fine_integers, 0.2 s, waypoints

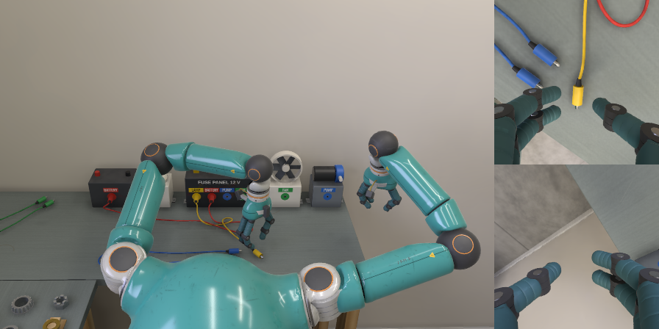R 471 -388 138, 28 -11 -95, 38 92 0, 32, tips 0 -25 145, 12 24 147, -12 24 146. L 355 -52 59, 2 2 -100, 76 -65 0, 33, tips 0 26 145, 12 -24 147, -12 -24 146. Base. Camera -678 -172 905, 86 12 -50, 15 -99 1
47065,-38816,13801,5552,27850,-798,3204,0,-2522,14544,1151,2394,14654,-1152,2389,14634,35497,-5178,5895,-28456,-13081,-358,3264,0,2554,14526,1152,-2420,14665,-1151,-2419,14647,0,0,0

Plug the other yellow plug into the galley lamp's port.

47086,-38826,13772,5554,27848,-792,3213,0,-2593,14576,1151,2506,14675,-1152,2388,14610,35500,-5286,5774,-28460,-13117,-343,2929,0,2254,14526,1152,-2121,14665,-1151,-2119,14647,5,-3,-1
